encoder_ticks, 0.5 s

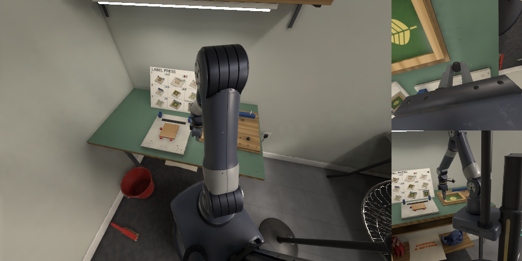R joints 14 33 108 -1 40 115, 411 -93 87, 0 -1 -100, -79 62 0, 21. Torso joints 510. Base. Camera 9 120 729, 56 -27 -79, -44 -90 0
2212,2419,3272,2035,2502,3352,21,510,0,0,2048

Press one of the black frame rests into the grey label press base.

2021,2463,3226,2043,2504,3536,0,510,0,0,2048
